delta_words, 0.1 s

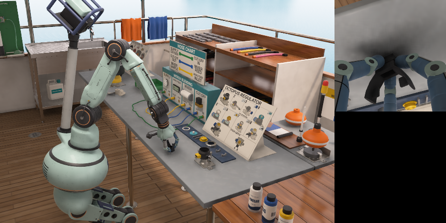R 20 862 1596, 23 95 21, 27 -27 92, 19, tips 0 -18 145, 15 8 145, -15 9 145. Base. Camera 883, 0 38 92, 100 0 0

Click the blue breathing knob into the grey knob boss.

R right 0 close 14t500505498i494496497m506496497
